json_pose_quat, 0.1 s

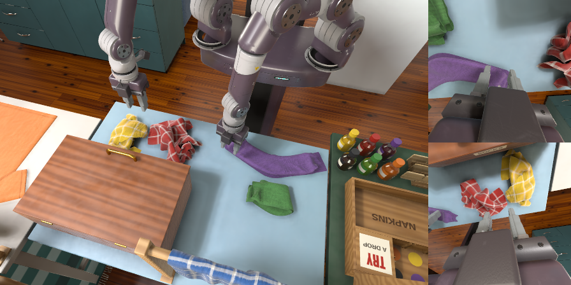R 342 -358 1024, 0 0 -100, -1 -100 0, 39. L 323 -47 873, 2 0 -100, -29 -96 0, 40. Base. Camera 816 18 1657, -53 -13 -84, -26 96 1
{"right": {"position": [0.342, -0.358, 1.024], "rotation": [0.001, 1.000, -0.007, -0.001], "gripper": 0.039}, "left": {"position": [0.323, -0.047, 0.873], "rotation": [0.001, -0.989, 0.145, -0.009], "gripper": 0.040}, "base": [0.000, 0.000, 0.000]}

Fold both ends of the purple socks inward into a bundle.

{"right": {"position": [0.343, -0.358, 1.024]}, "left": {"position": [0.279, -0.054, 0.861], "rotation": [-0.002, -0.982, 0.191, -0.003]}}
